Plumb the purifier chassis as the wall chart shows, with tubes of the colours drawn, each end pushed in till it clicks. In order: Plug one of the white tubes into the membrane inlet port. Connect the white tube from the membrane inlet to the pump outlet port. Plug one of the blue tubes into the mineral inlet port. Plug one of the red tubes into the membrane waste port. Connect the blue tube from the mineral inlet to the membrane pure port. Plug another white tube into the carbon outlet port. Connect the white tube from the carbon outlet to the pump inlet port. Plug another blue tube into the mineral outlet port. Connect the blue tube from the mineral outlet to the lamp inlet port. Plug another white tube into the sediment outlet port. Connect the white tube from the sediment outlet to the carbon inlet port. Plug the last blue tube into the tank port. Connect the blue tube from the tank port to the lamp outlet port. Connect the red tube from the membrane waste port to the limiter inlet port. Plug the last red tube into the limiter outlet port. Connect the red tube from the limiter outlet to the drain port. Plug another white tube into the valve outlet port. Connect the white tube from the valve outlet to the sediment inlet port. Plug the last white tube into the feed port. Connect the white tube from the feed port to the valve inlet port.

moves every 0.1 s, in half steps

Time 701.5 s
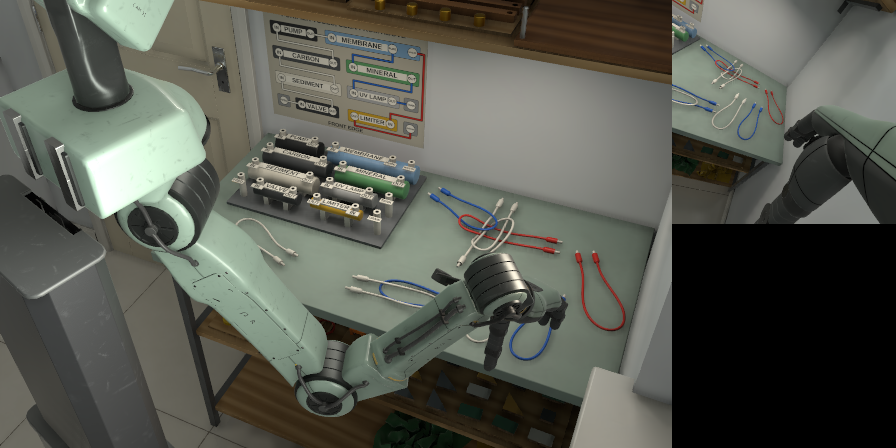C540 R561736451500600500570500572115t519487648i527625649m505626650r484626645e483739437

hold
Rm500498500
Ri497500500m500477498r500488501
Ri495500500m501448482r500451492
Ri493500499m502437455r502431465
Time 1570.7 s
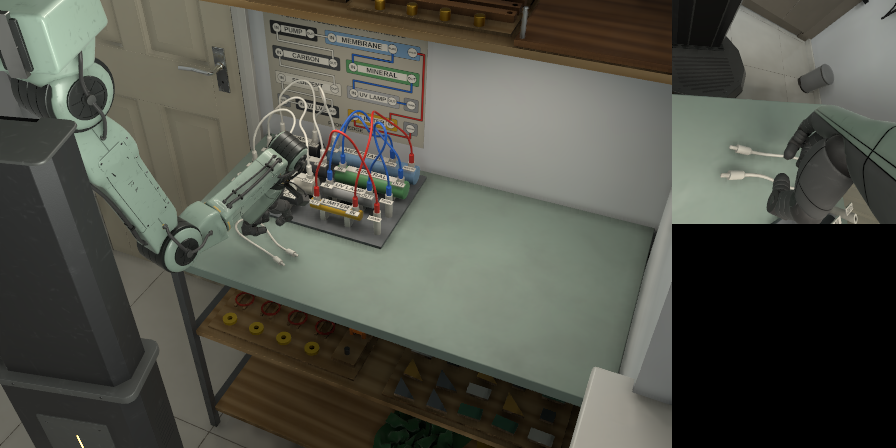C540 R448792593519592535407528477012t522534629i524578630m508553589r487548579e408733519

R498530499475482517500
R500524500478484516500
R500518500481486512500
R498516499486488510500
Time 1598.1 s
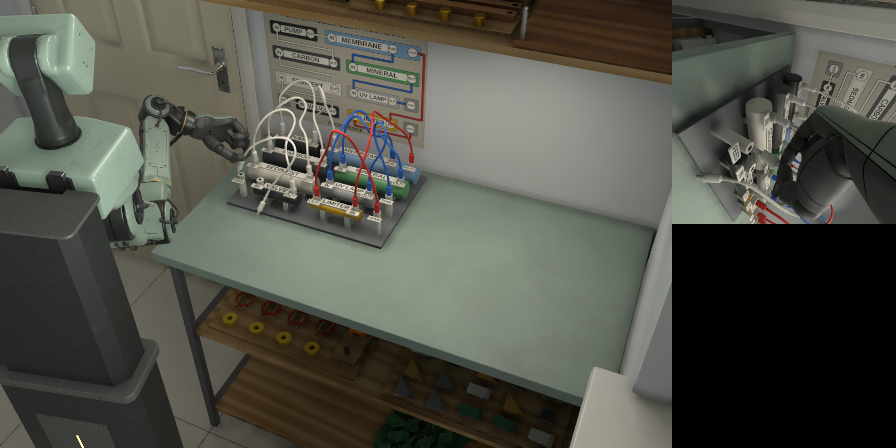C540 R430778649573545448550519585000t522548630i525564630m508554575r487552568e383765571

R498508499
R500506500
R503506499
R504504499
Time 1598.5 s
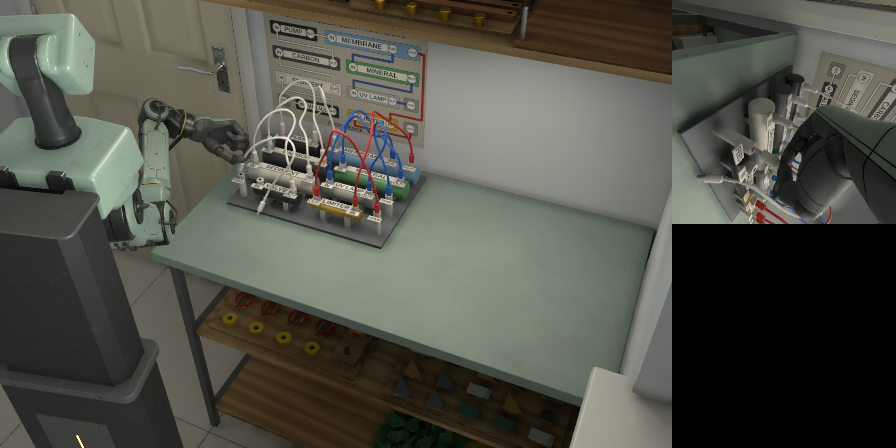C540 R430780649573543448549519585000t522548630i525564630m508554575r487552568e382765570

R507504498
R509502499
R506502500
R504502499
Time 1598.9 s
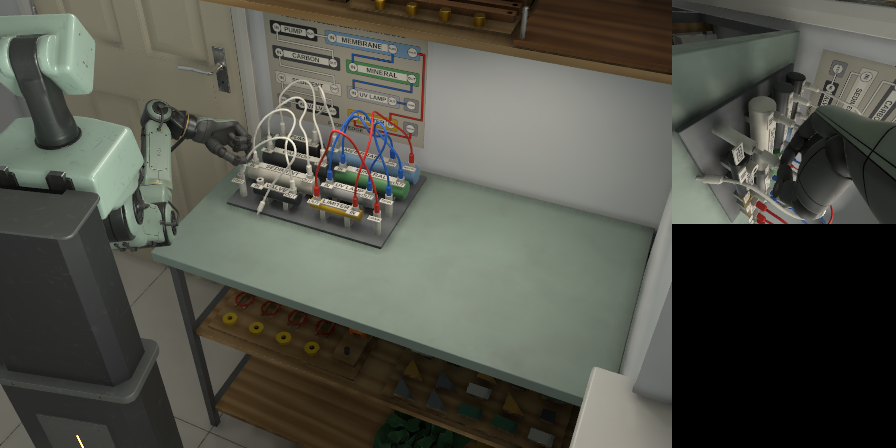C540 R431781649573543448549519585000t522548630i525564630m508554575r487552568e383766570

R504502499
hold
R500502500
hold
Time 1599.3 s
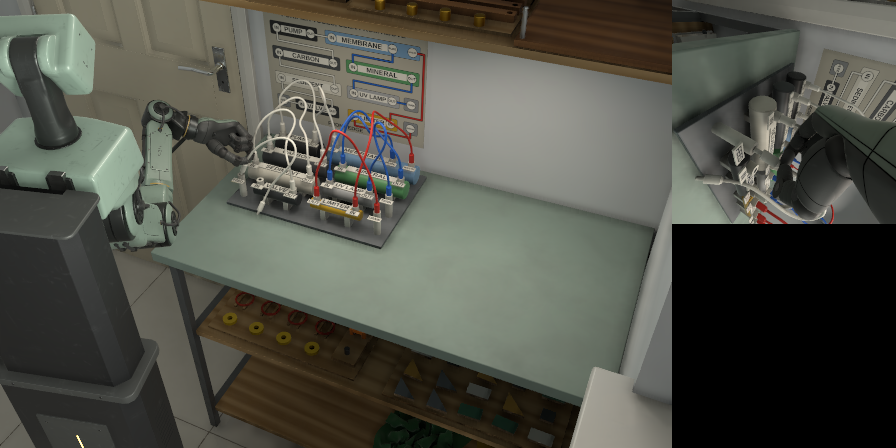C540 R432781649573543448549519585000t522548630i525564630m508554575r487552568e383766570

hold
hold
hold
Rt504521486i504482488r500500499
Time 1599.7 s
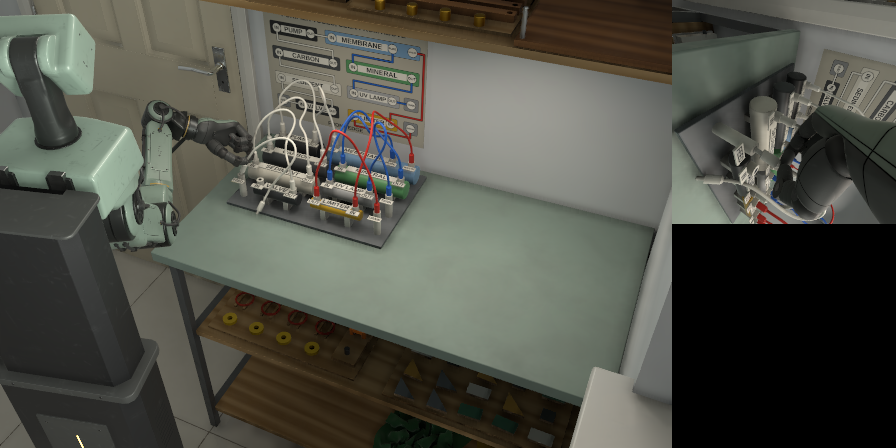C540 R432781649573543448549519585000t522548630i525564630m508554575r487552568e383766570

Rt503519488i503484490
hold
hold
Rt502516490i502486492m500501499
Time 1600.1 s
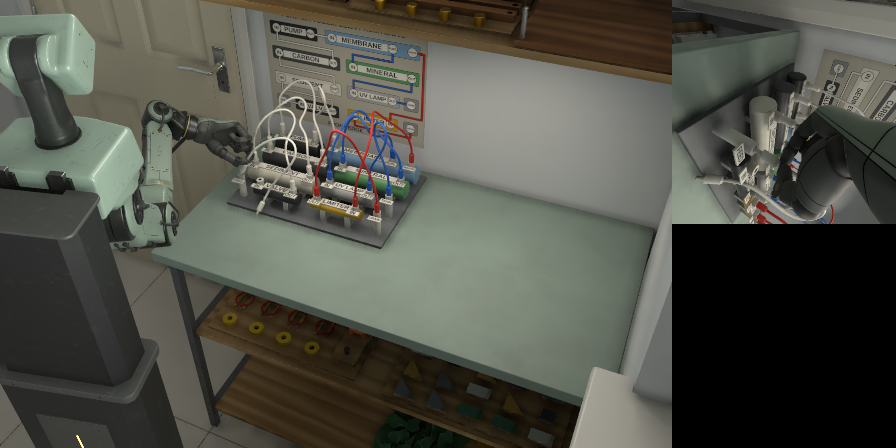C540 R432781649573543448549519585000t522548630i526564630m508554575r487552567e383766570

Rt502513492i502489494
hold
Rm500500501
Rt500517490i495489493r500500501
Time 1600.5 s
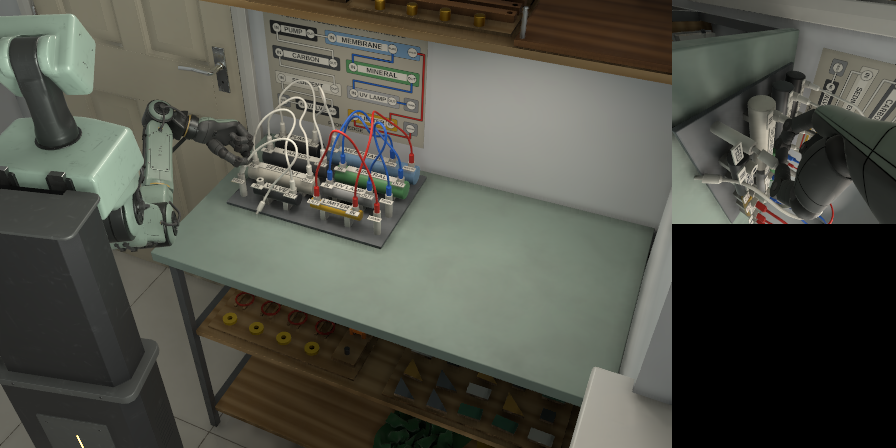C540 R432781649573543448550519585000t525547630i533563630m508555575r487552567e384766570

R491504501500502494500t500520488i495487492
R485502499500506481500t501522487i496484490
R483500500499508472500t502519488i499484489
R483500500498508470500t504521486i503481487
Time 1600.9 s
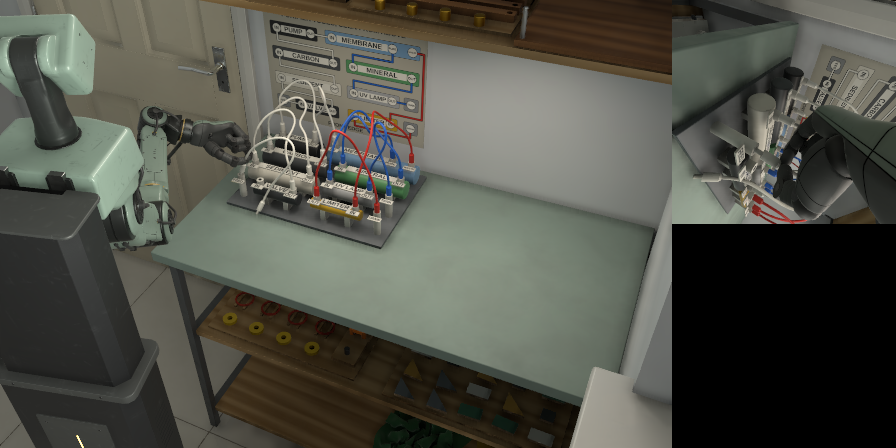C540 R430780649576534445555512583000t522548630i526565631m508555576r487552568e381765571

R483502500500508470500t504523484i504479485
R483504500500508470500t505525483i504477484
R487502500503506480500
R493500502508502501500i505478484
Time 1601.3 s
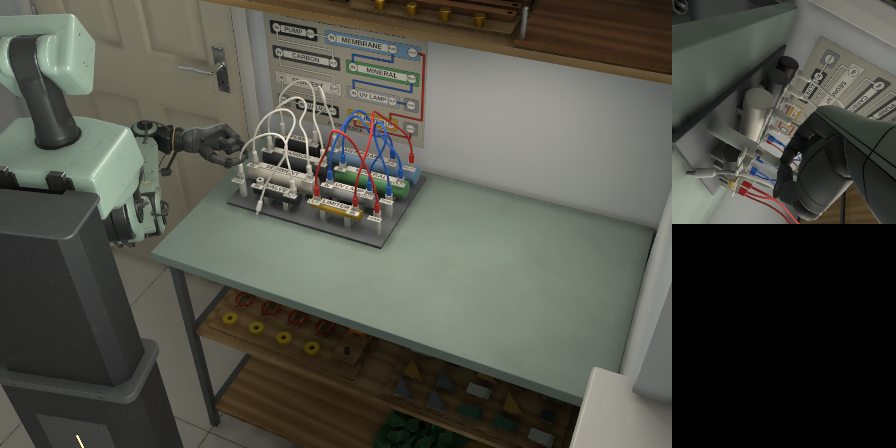C540 R427780649578519440561500579000t522548630i525564631m508555576r487552568e377761573

R497500501514500515500
R500500500514500520500
R499500502514500520500
R497500503514500520500
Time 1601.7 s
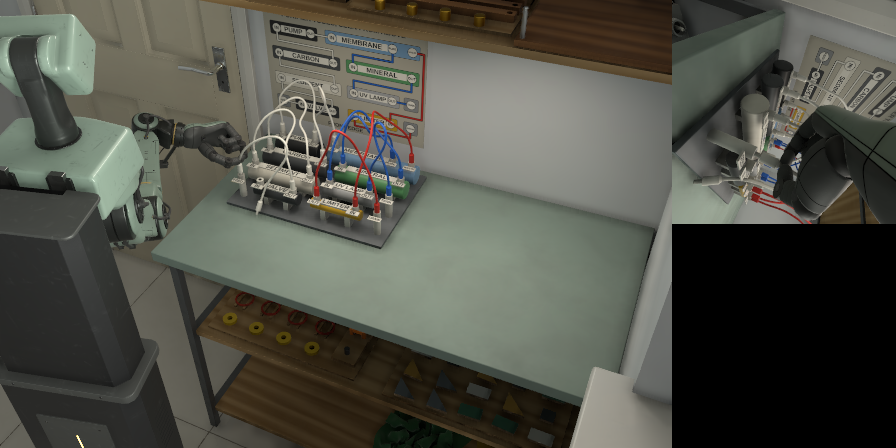C540 R426780649574535443561500579000t521548630i525564631m508555576r487552568e378763572

R497500503512500515500
hold
hold
hold
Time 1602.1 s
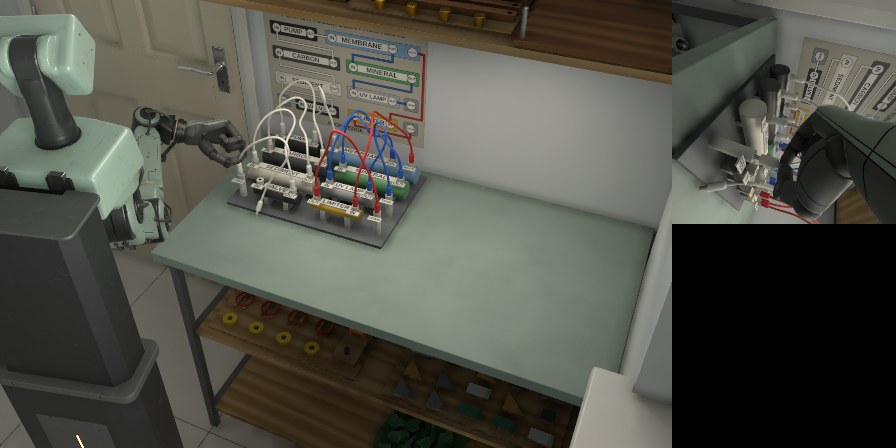C540 R426780649572543445561499579000t521548630i525564631m508555576r487552568e379764571

R497508501
R497514501
R497522501
R499526502
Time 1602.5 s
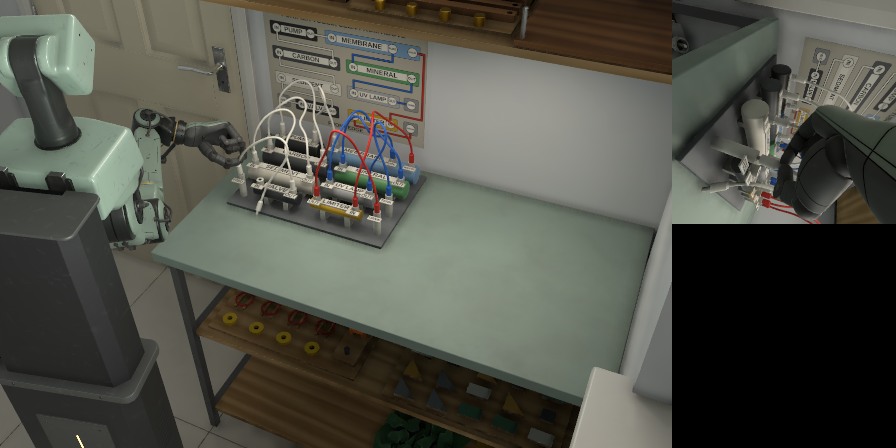C540 R426782649572543445561499579000t521548629i525565631m508555576r487552568e379764571

R500528500499500502500
R502530501
R499528502
R495528502
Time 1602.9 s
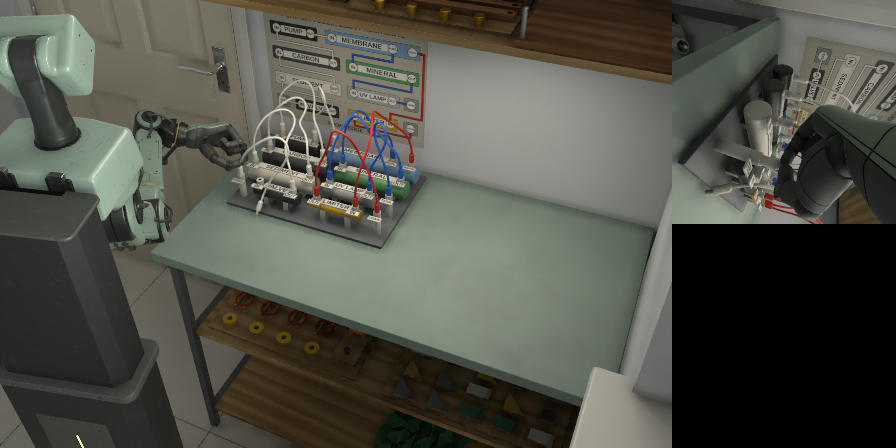C540 R426783649572544446561499579000t521548629i525565631m508555576r487552568e379764571

R494530504
R492530504
R495532502
R497530503
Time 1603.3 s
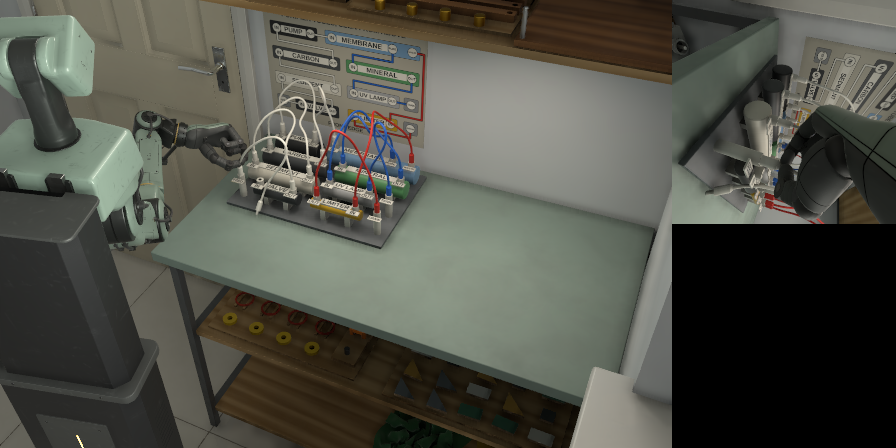C540 R426783649571544446561498579000t521549629i525565631m508555576r487552568e379764571

R497520501
R496512501
R496506501
R496502501
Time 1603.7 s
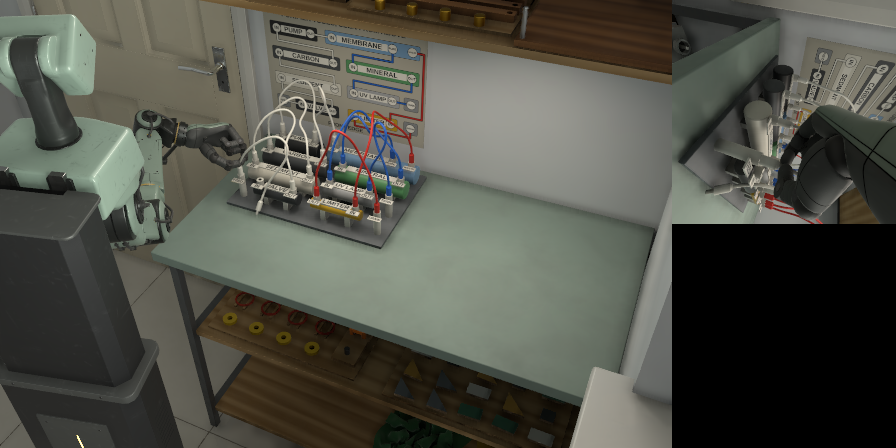C540 R426783649571544445561499579000t521549629i525565631m508555576r487552568e379765571

hold
R495502502
hold
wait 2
Rt504516489i504485489m500499503r500498502
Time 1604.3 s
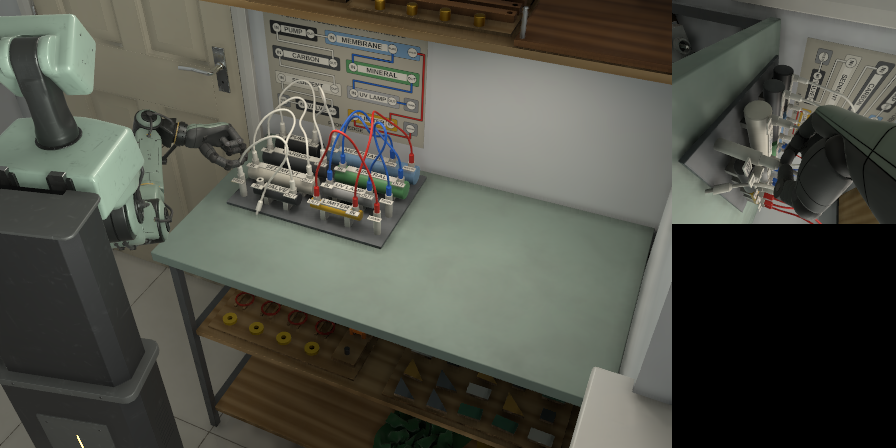C540 R426783649571544445561500579000t521549629i525565631m508555576r487552568e379764571

Rt502500496i500501496m500499504r500497508
R497502501t501488499i498512499m500498511r500498507
Rt501486500i498513500m500499507r500498508
Rt501487501i498511501r500499506
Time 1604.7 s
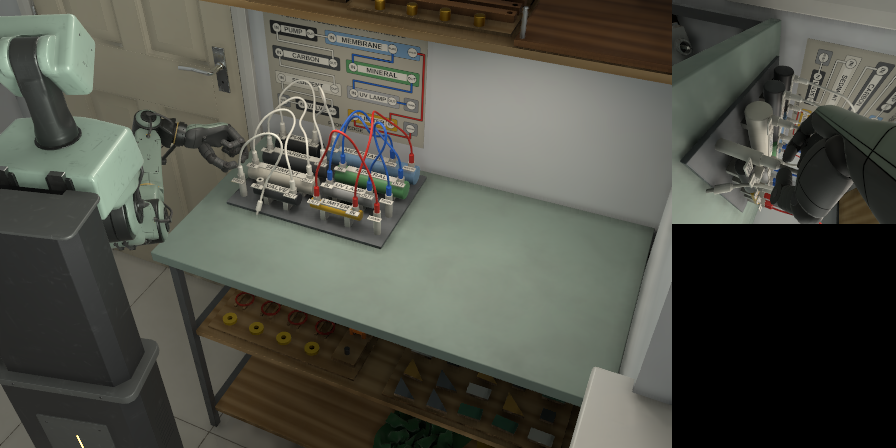C540 R426783649571544445561500579006t522539628i524575630m508552585r487549576e379764571

Rt500495501i499504501m500500503
Ri500500501m500500504
Rt500501500i500499500
hold
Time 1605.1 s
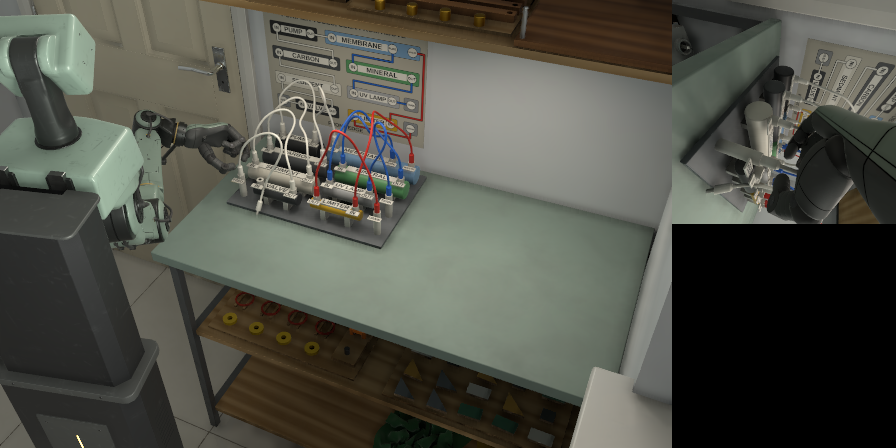C540 R426783649572544445561500579013t522534628i523579631m508552589r487548580e379764571

Rm500500501
R495498502
R492494506
R489490509499498502500
R486488510498496506500
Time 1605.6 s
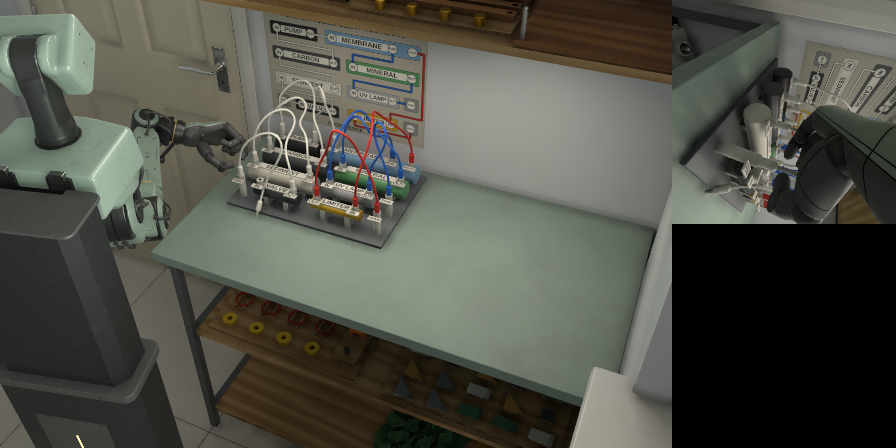C540 R424782651572544446560500580012t522534628i523579631m508552590r487548580e378763572

R482486511495494509500
R480486508494492513500
R481486506492488516500
R484488503490484518500
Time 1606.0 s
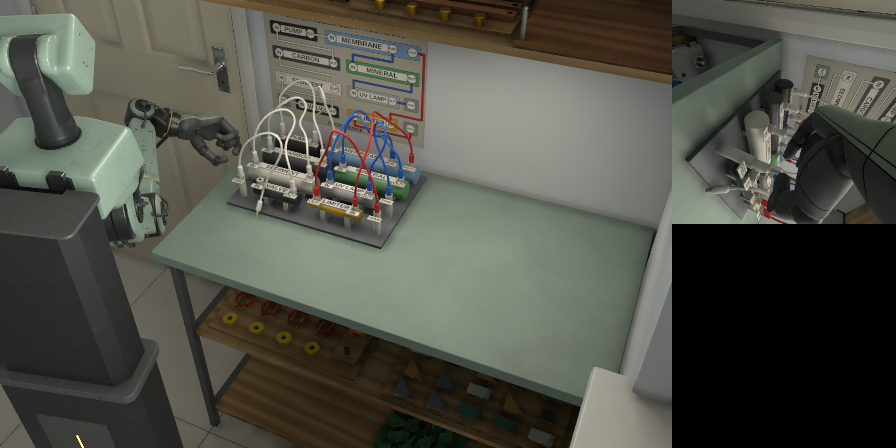C540 R420779653571548448555509583012t522534628i523579631m508552590r487548580e378762573

R489490496489478520500
R492494491490476522500
R496498488492474523500
R498500487493472521500
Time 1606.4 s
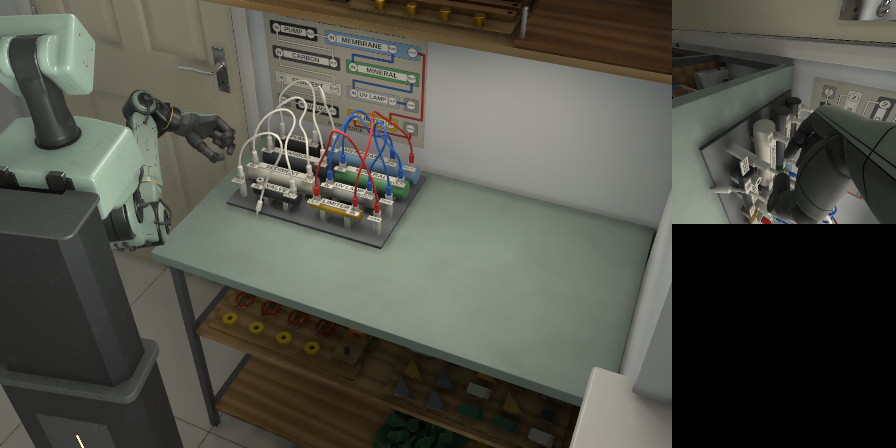C540 R418778652572556458536523591012t522534628i523579631m508552590r487548580e380766569

R501500484494470519500
R504502482494470517500
R505504480497470516500
R505504479497468514500
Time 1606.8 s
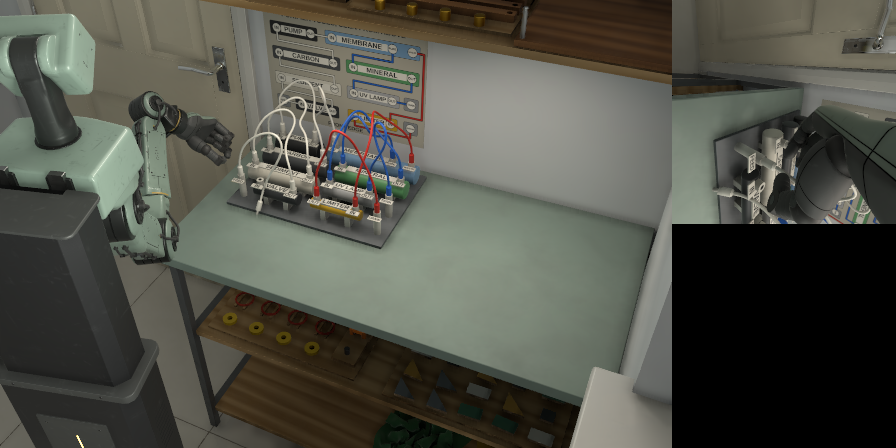C540 R418779649572564473510530595012t522534628i523579631m508552590r487548580e384773562

R508506477497468514500
R510508478500468513500
R510508478502466511500
R510508478502466511500
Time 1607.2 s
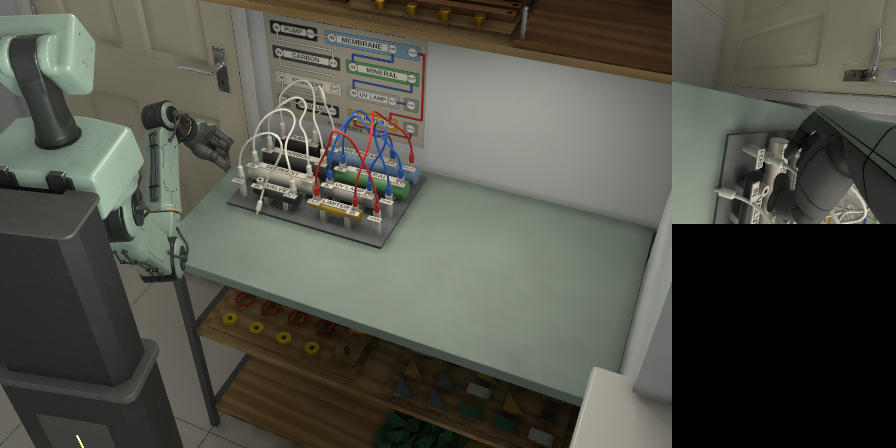C540 R420781645571570492482529594012t522534628i523579631m508552590r487548580e389780554

R510508476503466510500
R512508477506468508500
R512510477508468509500
R513510475510466508500
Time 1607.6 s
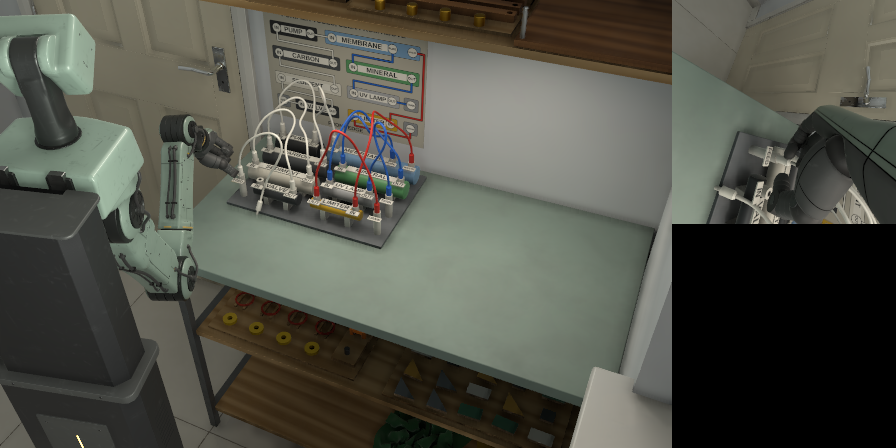C540 R422783640565575513456523587012t522534628i523579631m508552590r487548580e394785544

R515510475511466506500
R515510475511468506500
R515512474513468506500
R517514474515468505500
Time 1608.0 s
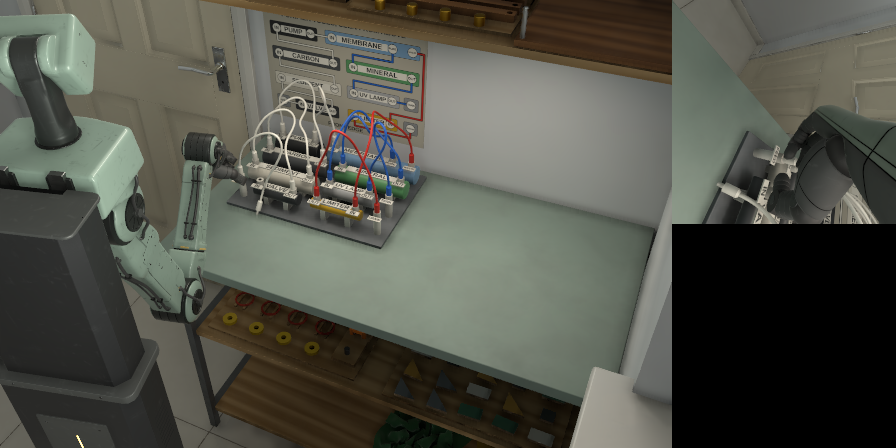C540 R424785636556575536434513574012t522534628i523579631m508552590r487548580e399790532

R517514474517470506500
R517514474519470506500
R519514475521472505500
R521516476524474504500
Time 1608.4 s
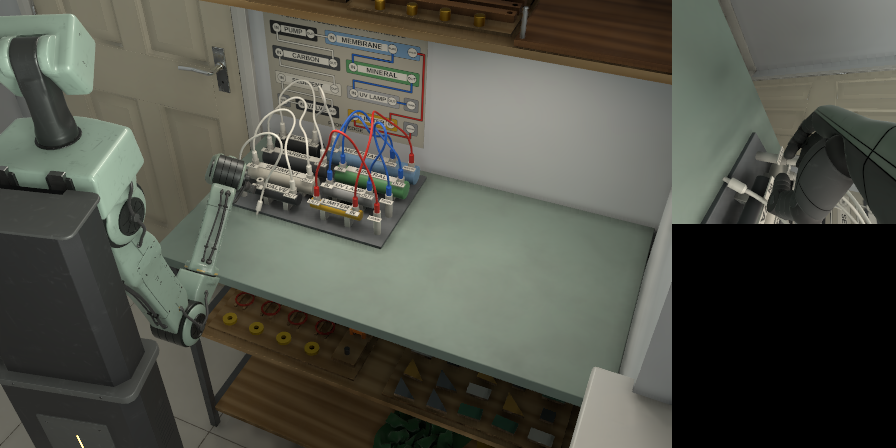C540 R428787631542570558419501558012t522534628i523579631m508552590r487548580e400793520

R521518476527476503500
R522520478527478503500
R523522482527482503500
R523522489527486503500
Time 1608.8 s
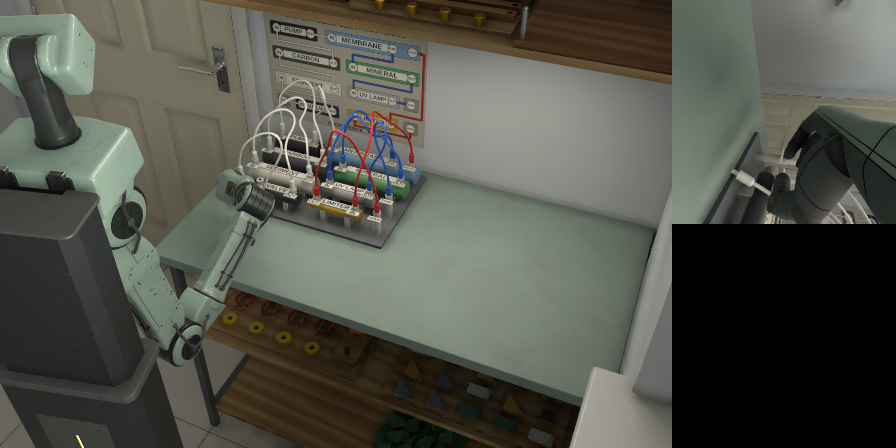C540 R432791627529557577410488542012t522534628i523579631m508552590r487548580e399795510

R524524498522490503500
R521524505516494501500
R516520514508498501500
R511518518
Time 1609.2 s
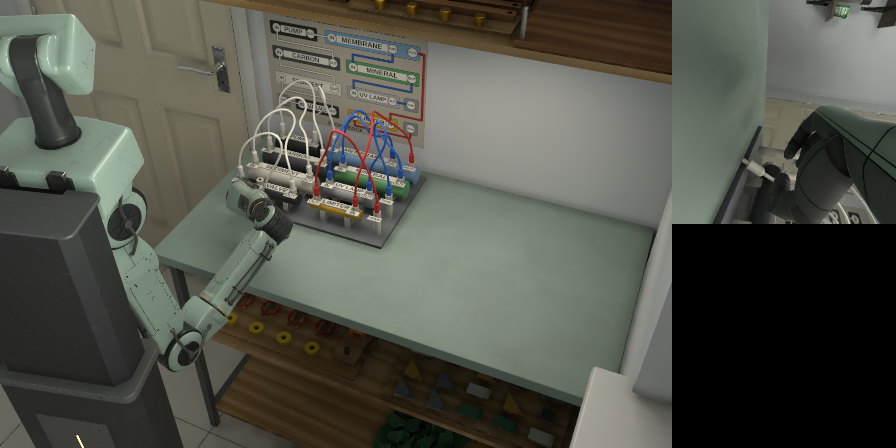C540 R436795628524547585408482535012t522534628i523579631m508552590r487548580e399796508

R506510513
hold
R500500500
hold
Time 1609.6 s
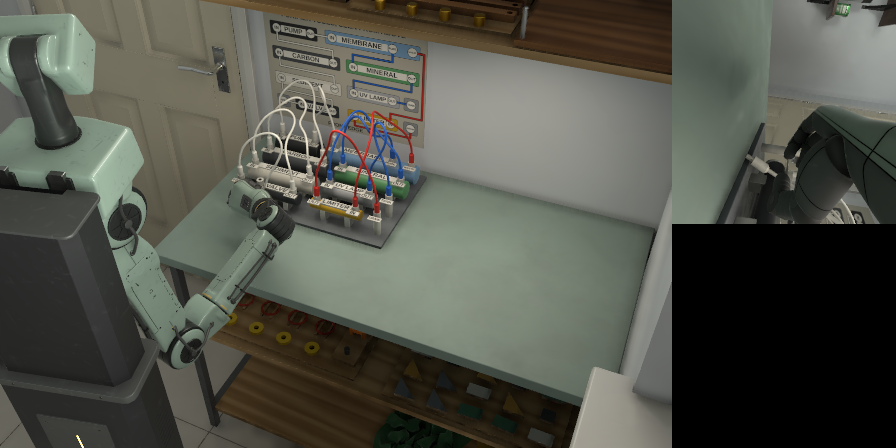C540 R437796630524547585408482536012t522534628i523579631m508552590r487548580e400795509

R499502502t500501500i500498500
R501506511
R503510522t501506498i501494498m500500497r500500497
R504512527t500502500i500499500m500501500r500500499
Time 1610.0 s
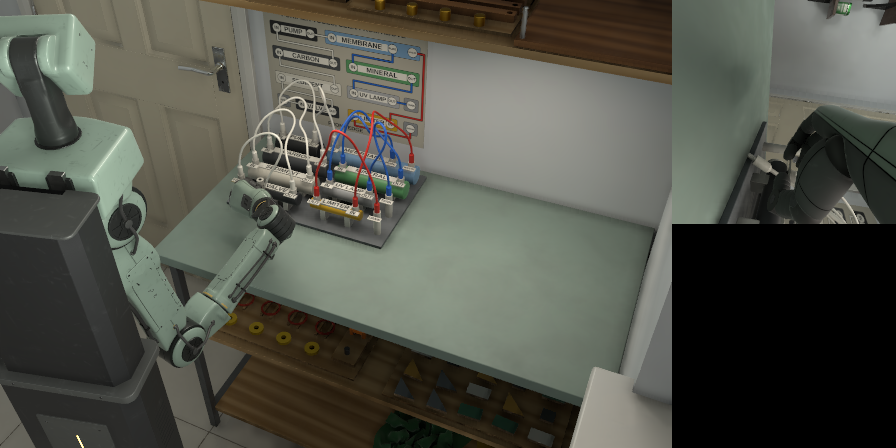C540 R437798632524547585408482536009t522536628i524576630m508552589r487548579e401795511

R505512527t500503499i500496499m500500499r500500499
R505512523t500498501i500502501m500500502r500500502
R502508518
R501504511r500500501
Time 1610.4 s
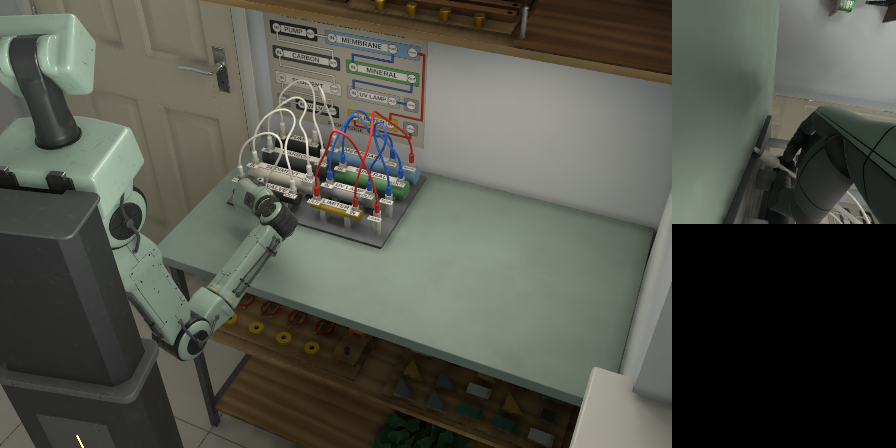C540 R438800637524547585408482536008t522537628i524576630m508552589r487548580e403794514

hold
hold
R501502503t500501500i500498500
R501502504t499504500i500495500
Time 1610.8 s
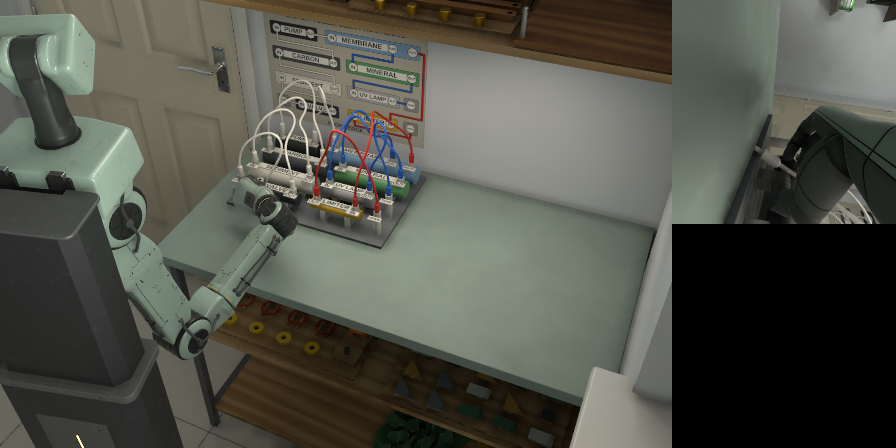C540 R438801638524547585408482536008t523537628i524575631m508552590r487548580e403794514

R501502504
Ri500495500
Rt499501501i501495500
Rt499501501i501495500
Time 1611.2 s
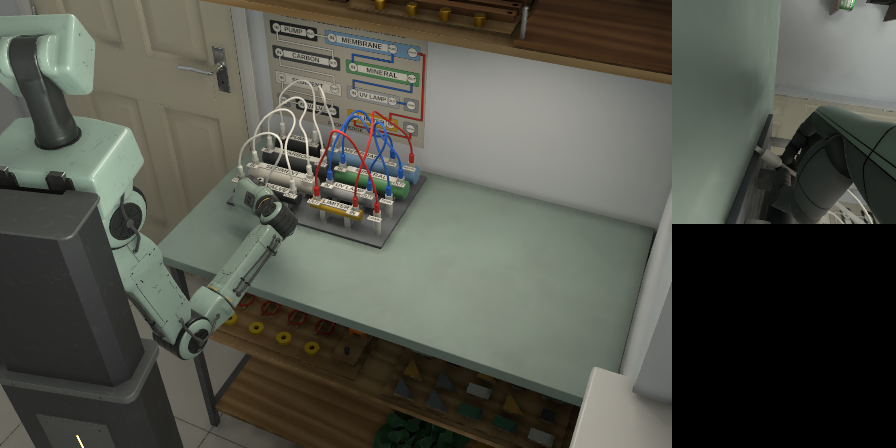C540 R438801638524547585408482536001t523541628i525569631m508552590r487548580e403794515

Rt499502501i501495500
R499498502t499503500i500495500
R499496497t499504500i500495500
R494492492t499505500i501495499
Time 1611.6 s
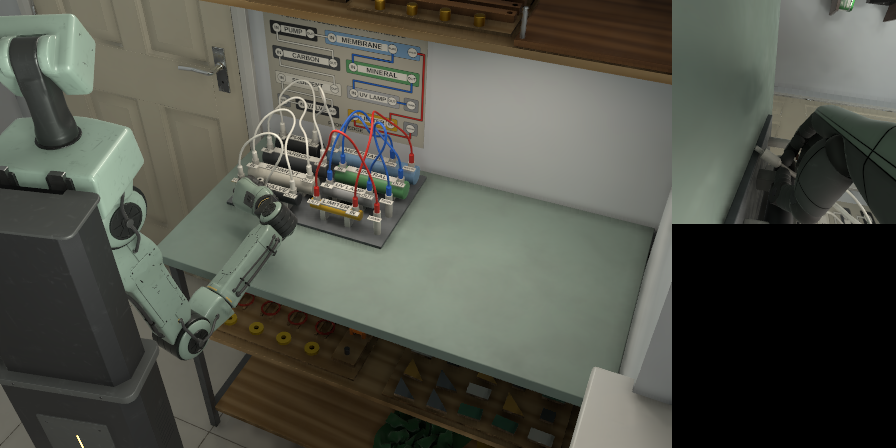C540 R438800638524547585408482536000t523542630i525565632m508552590r487548580e403794514

R493484485t499502499i501494498
R489476482t500510495i502490494m500500498r500500498
R487464483t502519489i504482488m500499496r500500496
R488460485t503526484i505477482
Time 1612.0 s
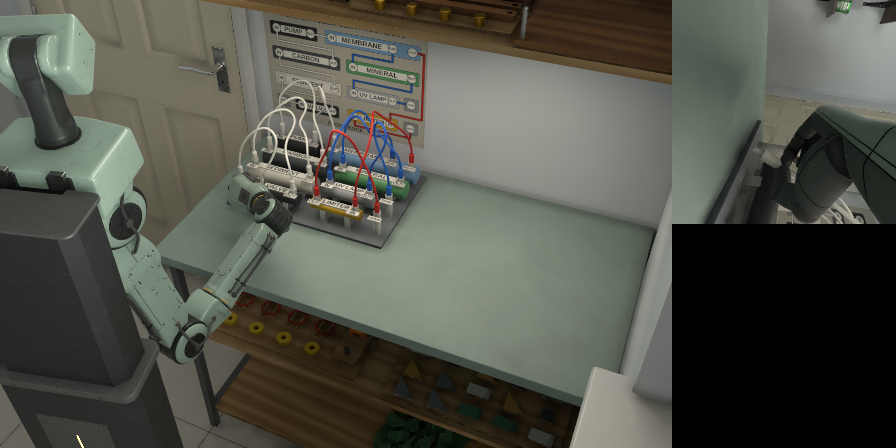C540 R435794634524547585408482536000t524545629i525562630m508552587r487548577e401795512

R494474494t502523486i505480485m500500496r500500496
Rt501520488i504482487m500500496r500500497
Rt501518490i504484489m500500496r500500497
R500500500t501514493i503487492m500500496r500501497
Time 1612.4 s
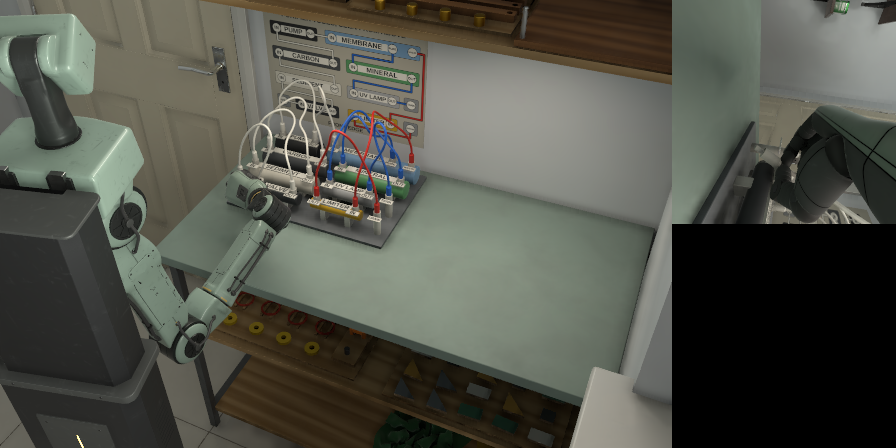C540 R435792634524547585408482536000t524545629i525562630m508552582r487549573e401795512

Rt500511495i502489494m500500496r500501497
Rt500511494m500500496r500501497
Rt500512494i502489493m500500497r500501497
Rm500501498
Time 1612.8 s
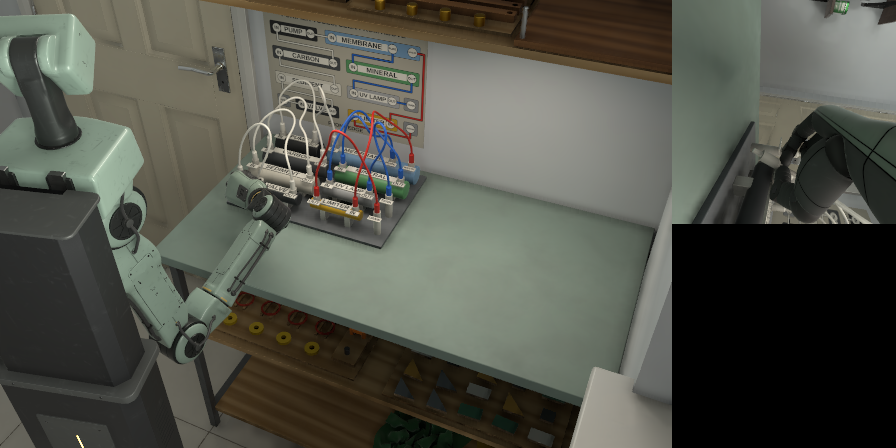C540 R435792634524547585408482536000t524544629i526562631m508552577r487550569e401795512

R500498500r500501498
R500488500501496498500m500502499r500502499
R497476501500490494500
R498468506499484489500m500501499
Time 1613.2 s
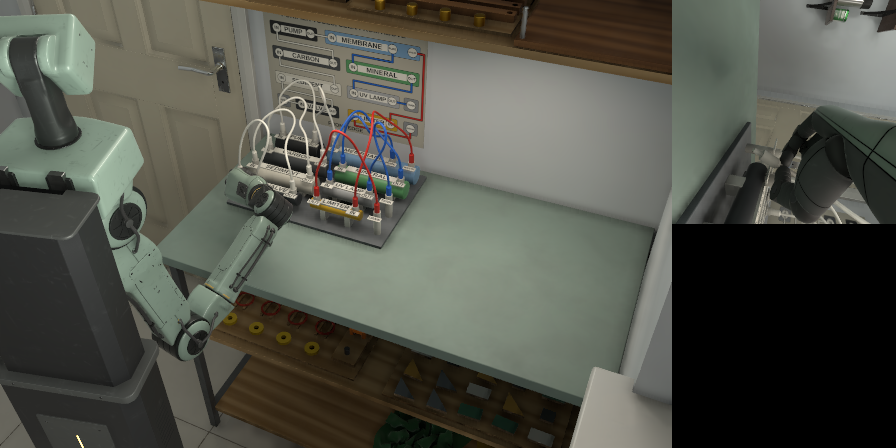C540 R435788634521546586406485531000t524544629i526562631m508554576r487552568e403794514

R498464512500480487500
R499464516501476485500
R498466518501472484500t500514493i502487492
R499468523502470482500t500516491i502485490
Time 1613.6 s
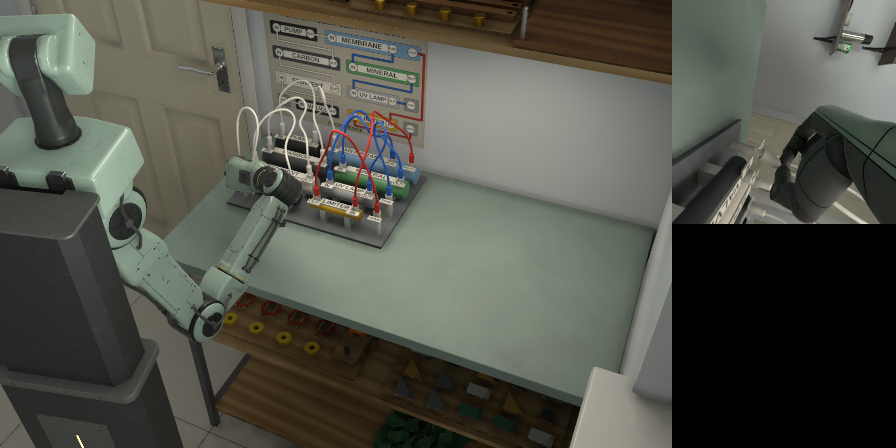C540 R434781637510543590401496512000t524545629i525562631m508554576r487552568e410791523

R499474527502470482500t501518489i503483488
R500480532502472482500t501520488i504481487
R502486532501474484500t502522486i504479485
R502494530501478485500t502524485i505478483
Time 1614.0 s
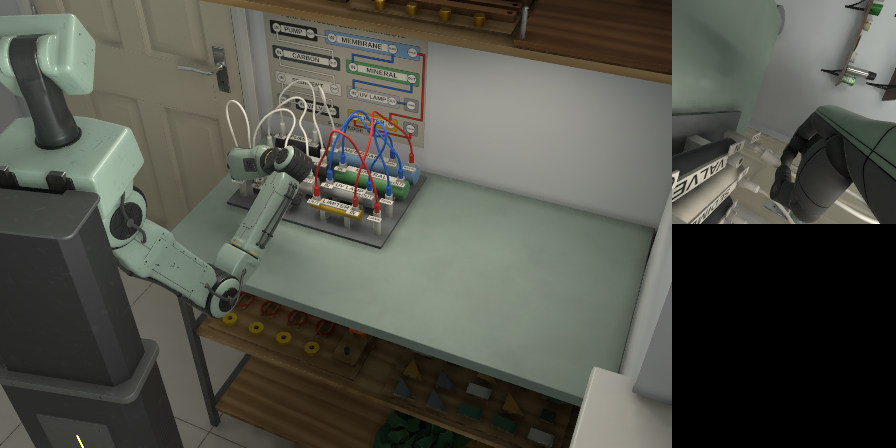C540 R433777644496541591401510491000t524545629i525562631m508554576r487552568e418785535

R504498527502482488500t502523486i505479484
R503502522501486492500t501519489i504483488m500500499r499500499
R502502518500490494500t500515492i503486491m500501498r499501498
Rt500512494i502489493
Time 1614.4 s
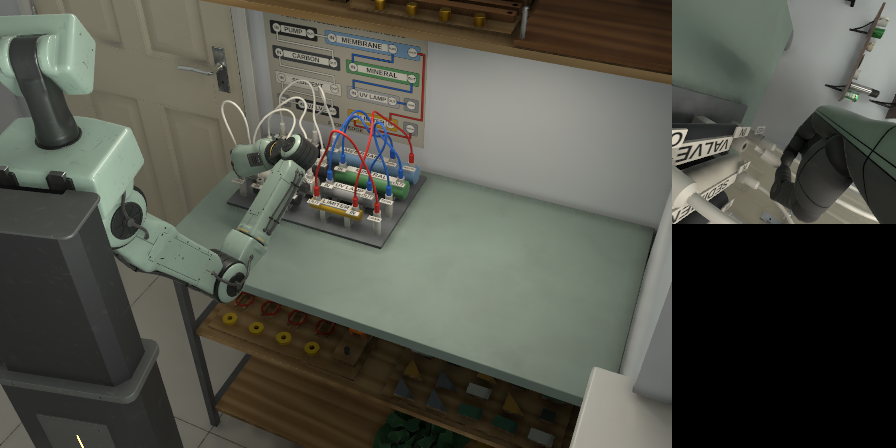C540 R434777649490541591403516482000t524545629i525562631m508555574r486553566e422780541

R499500502m500500501
R500500500500500500500r500499501
R500500500
hold
hold
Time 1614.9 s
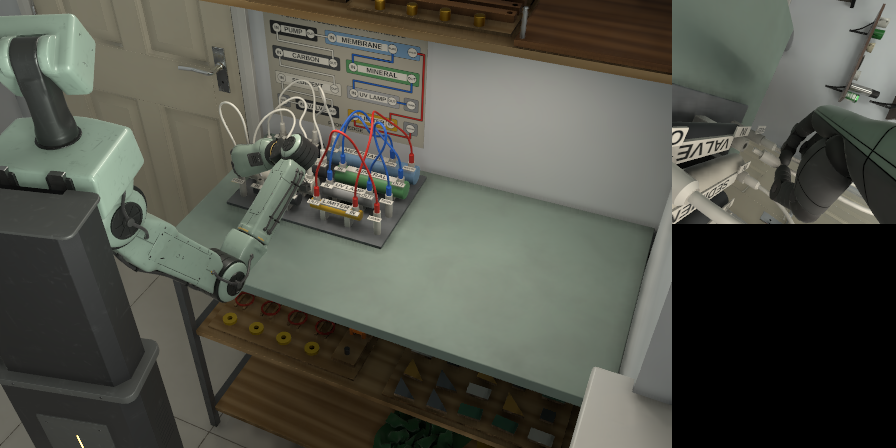C540 R434777649490541591403516482000t524545629i527563631m508555575r486552567e422780542

R499506502
R501514503
R502514501
R503512499
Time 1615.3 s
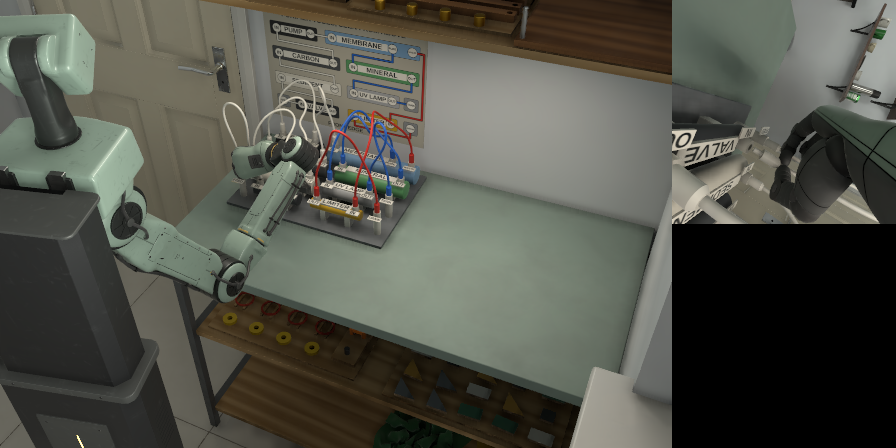C540 R434779649490541591403516482000t524545629i527563631m508555575r486552567e422781541

R501508498
R498504499
R497504503
R496504505
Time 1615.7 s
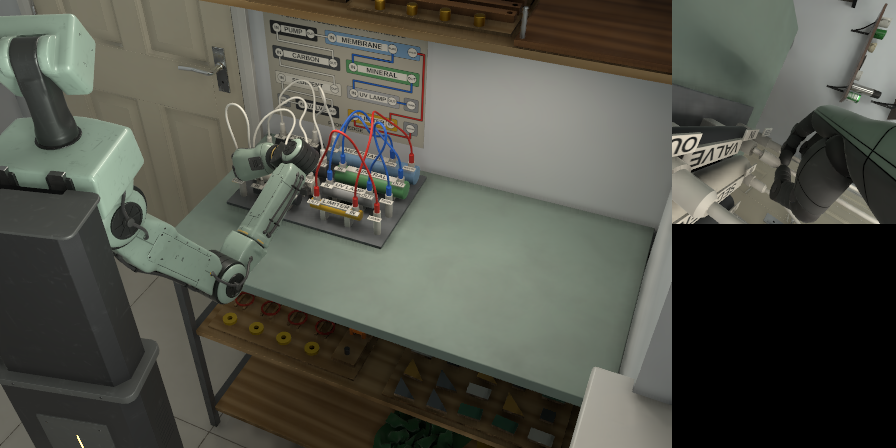C540 R434781649490541591403516482000t524545629i527563631m508555575r486552567e422781541

R496504505
R496502505
R497502503
R497502503
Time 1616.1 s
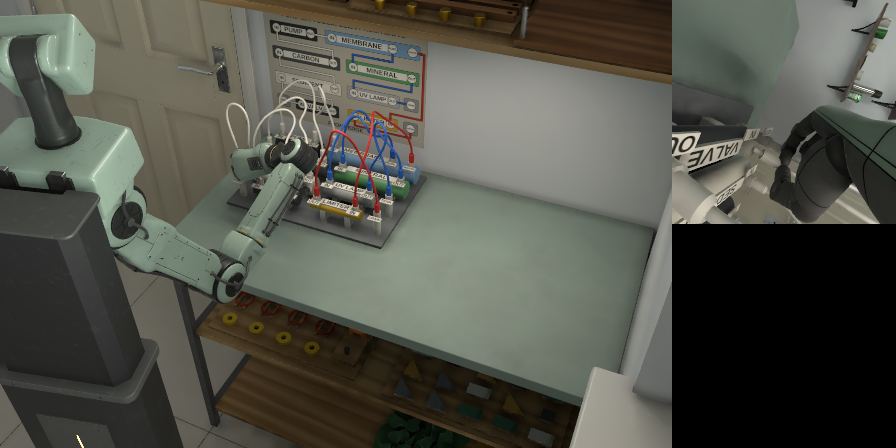C540 R433781650490541591403516482000t524545629i527563631m508555575r486552567e421781541

hold
R500502500
R501502498
hold
